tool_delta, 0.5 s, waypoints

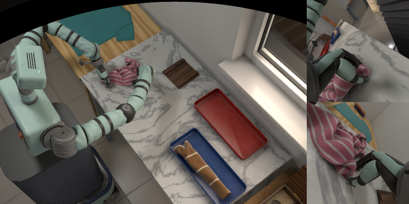R -127 1681 1153, 0 100 2, -25 -2 97, 33, tips 13 7 105, 17 53 105, 4 53 105. L -338 1681 1127, 1 100 -1, -60 2 80, 30, tips 12 -10 105, 18 -53 105, 4 -53 105. Base. Camera 1694, -3 86 51, 100 4 0

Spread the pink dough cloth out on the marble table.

R500499501500500500490t499500500i500489500m500490500 L500499501501500500480t501489500i500510500m500509500 B500501500
